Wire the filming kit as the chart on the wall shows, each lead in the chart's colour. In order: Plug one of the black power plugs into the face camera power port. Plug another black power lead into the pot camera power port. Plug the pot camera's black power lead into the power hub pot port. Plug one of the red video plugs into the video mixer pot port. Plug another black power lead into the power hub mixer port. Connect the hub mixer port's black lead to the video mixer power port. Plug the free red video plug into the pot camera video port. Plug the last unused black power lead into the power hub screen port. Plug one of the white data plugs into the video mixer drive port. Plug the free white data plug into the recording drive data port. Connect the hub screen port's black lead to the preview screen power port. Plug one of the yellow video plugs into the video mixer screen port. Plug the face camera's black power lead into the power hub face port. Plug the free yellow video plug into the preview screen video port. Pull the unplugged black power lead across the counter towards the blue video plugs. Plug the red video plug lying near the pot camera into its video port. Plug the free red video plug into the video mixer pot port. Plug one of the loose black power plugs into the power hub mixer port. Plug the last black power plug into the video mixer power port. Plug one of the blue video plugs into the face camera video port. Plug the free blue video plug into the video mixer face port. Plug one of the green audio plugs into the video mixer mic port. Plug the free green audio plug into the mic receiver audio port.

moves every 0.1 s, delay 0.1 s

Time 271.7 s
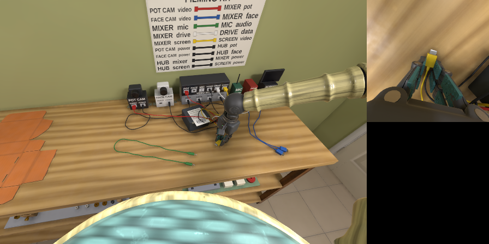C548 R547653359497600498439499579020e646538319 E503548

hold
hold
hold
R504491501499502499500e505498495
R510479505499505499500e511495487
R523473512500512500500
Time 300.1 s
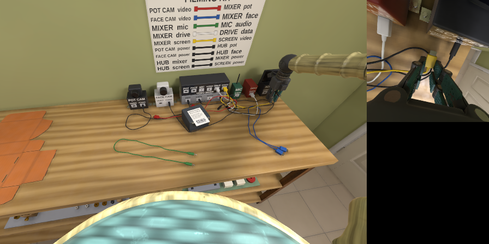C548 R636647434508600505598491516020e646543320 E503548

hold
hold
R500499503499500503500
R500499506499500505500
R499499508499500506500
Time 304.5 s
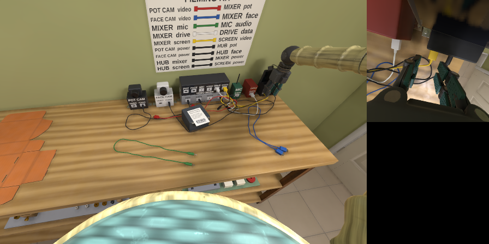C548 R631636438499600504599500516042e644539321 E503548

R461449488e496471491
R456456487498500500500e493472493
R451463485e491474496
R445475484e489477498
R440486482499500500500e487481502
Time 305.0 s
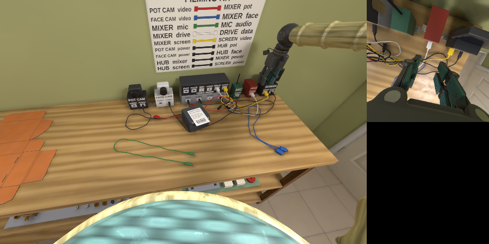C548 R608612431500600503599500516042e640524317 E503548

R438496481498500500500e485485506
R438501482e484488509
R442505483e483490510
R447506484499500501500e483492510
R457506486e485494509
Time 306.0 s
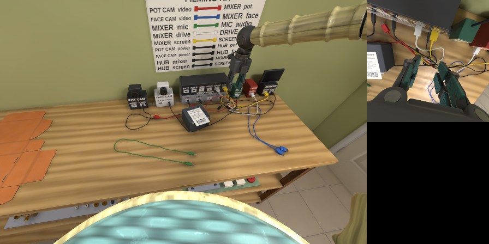C548 R565613418501600500599499516042e628515323 E503548

hold
hold
R499500501
hold
hold
hold
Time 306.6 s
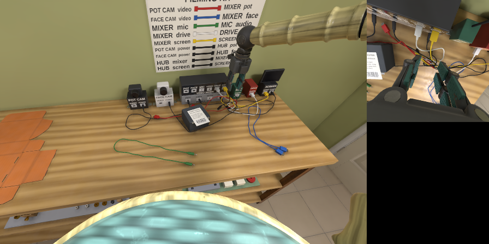C548 R564614418500600500599500516042e628516323 E503548

R499503502509500502500
R498507505519500503500
R498508505526500504500e522495477
R497508506529500504500e521496477
R496508505526500504500e512492482
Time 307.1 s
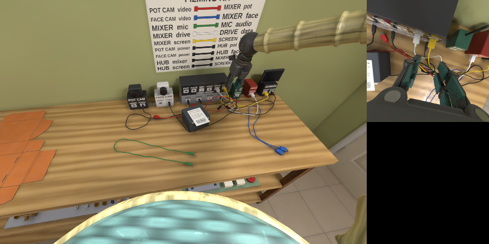C548 R564617421496596529599499515042e636514316 E503548

R496507504522499504500e498481487
R497505503520499504500e491478492
R497504502518500503500
R497504501514500502500
R499504501508500502500
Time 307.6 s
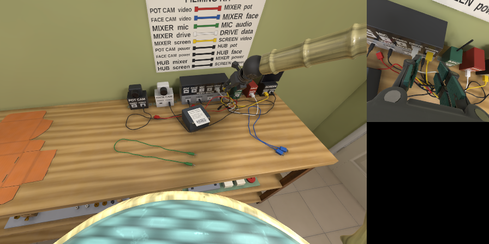C548 R563620423490578562599500516042e638511312 E503548

hold
hold
hold
hold
hold
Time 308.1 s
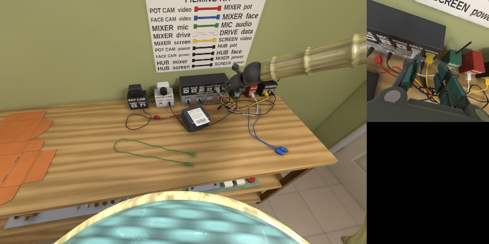C548 R562620423489575566599500516042e639513311 E503548

R501501500
hold
R500500499
hold
R500500500
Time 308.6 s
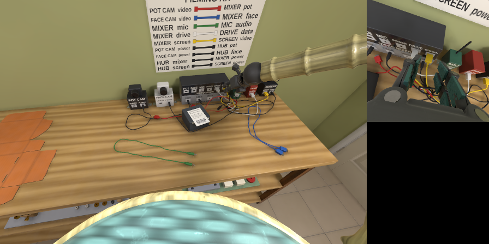C548 R563621423489575566599500516042e639513311 E503548

hold
R500500494
R502501484
R503501476499500499500
R504502472498500499500
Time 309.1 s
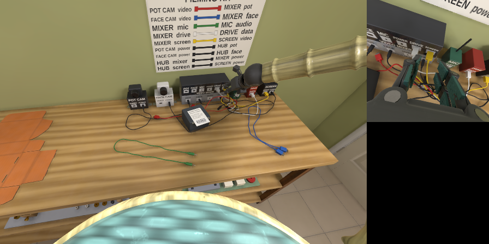C548 R564621418489575566599500516042e642513308 E503548

R503502475498500500500
R502502481
R502501488499500500500
hold
hold
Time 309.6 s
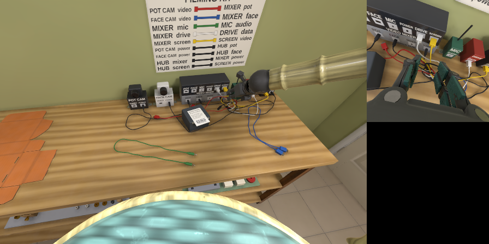C548 R565622408489576564599500516042e646513303 E503548

hold
hold
hold
R498499499
hold
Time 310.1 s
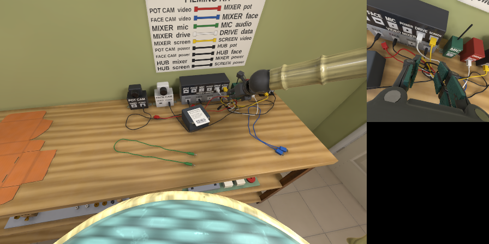C548 R565622408490576564599500516042e646513303 E503548

R499499500
hold
hold
R507498502494509499484
R514497504487518499500
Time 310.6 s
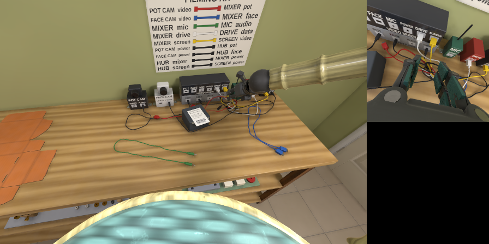C548 R566622408493579561599500511042e643511304 E503548

R518495506482525500500e474480513
R522495506479531502500e478490515
R525495506478533505500e483497515
R524494507479533507500e489504515
R522496507480533510500e497512514
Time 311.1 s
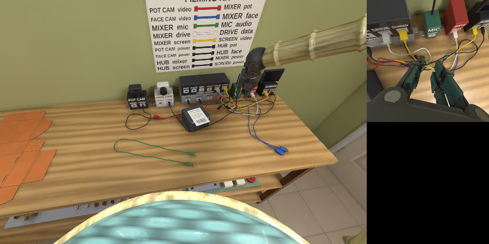C548 R578619412512596526590501457026e634506311 E503548

R521499507481532512500e502518514
R519504509483532514500e505523514
R516511511485532516500e508528513
R514517511488530516500e511531510
R511521509492526514500e513529506
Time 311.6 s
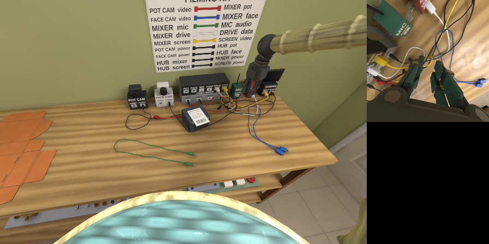C548 R588623417490599494550500413026e637519317 E503548

R506520505496516509500
R502516502499506504500
R499509500
hold
hold
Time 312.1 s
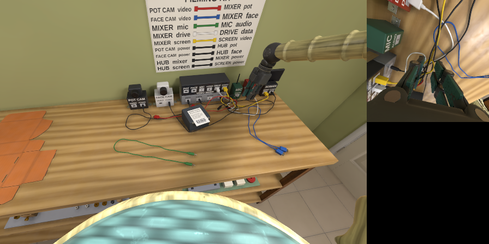C548 R590630418480598492536500407026e640525319 E503548

R500500500
R499501500500500500496
R499507500
R499513500
R500515500
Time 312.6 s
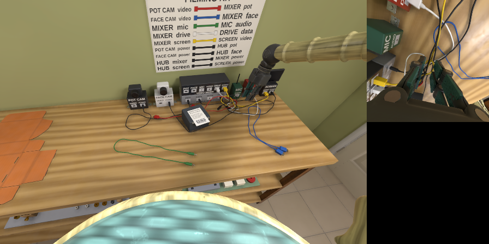C548 R590633418480598492537500407022e639526320 E503548

R500513500
hold
R499501499
Re502503500
hold
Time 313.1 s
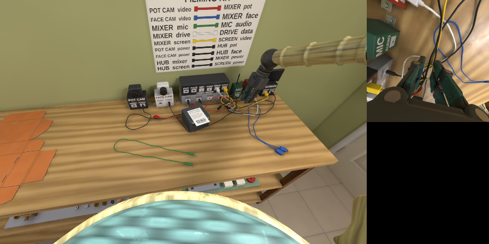C548 R590637418480598492537500407022e640528321 E503548

R500500500
hold
R499499500500500499478
hold
hold
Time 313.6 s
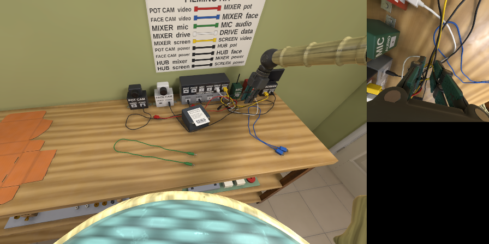C548 R590637418481598492537500407022e639528321 E503548

hold
hold
hold
hold
hold
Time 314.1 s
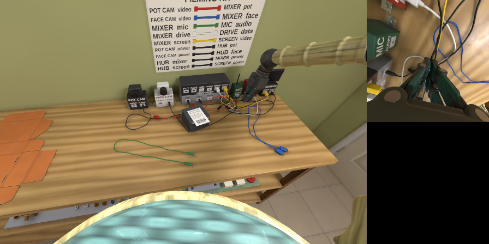C548 R590637418481598492537500407003e639528321 E503548

hold
hold
R508500501500501500500
R517499503500502501500
R522499504500503501500
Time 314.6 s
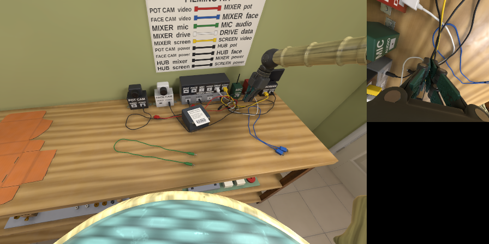C548 R594637419480598493535500406003e641529320 E503548

R522499504500503500500
R522499504500503499500e507506496
R522499504500502499500
R522499504500502500500
R521499504500503500500
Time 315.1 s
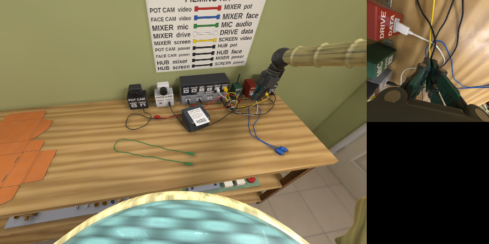C548 R606636421480598493530500405003e644531318 E503548

R518499503
R514499503500501499500
R507498502
R501499500
hold
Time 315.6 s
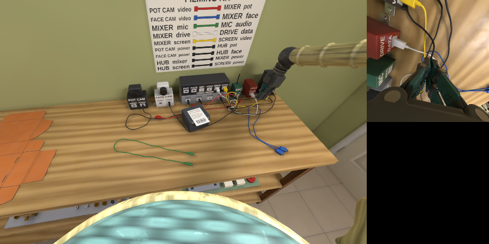C548 R612636423480598494528499404003e645532317 E503548

hold
hold
hold
hold
hold
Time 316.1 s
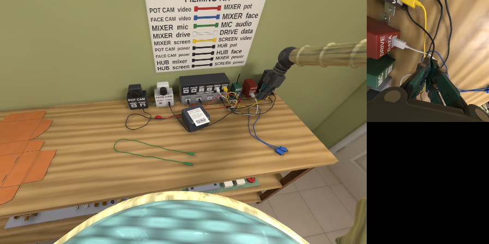C548 R612636423480598494528500404003e645532317 E503548

R509498500
R518497500e508506494
R522496500e509506493
R522497500500501500500
R520497500
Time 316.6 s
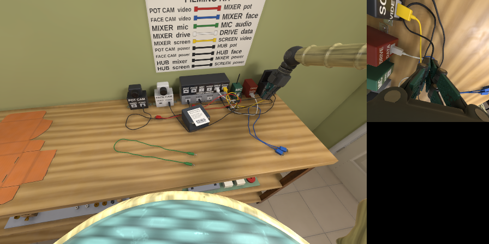C548 R620635423480598494528500404003e647534315 E503548

R520497500
R519496500
R516497500
R509498500
hold
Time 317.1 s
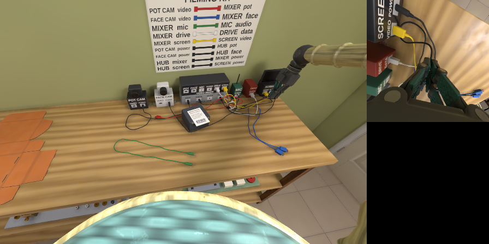C548 R630634423480598494528500404003e649535314 E503548

hold
hold
hold
R501487498501498499500
R502472496502497497500e503487490
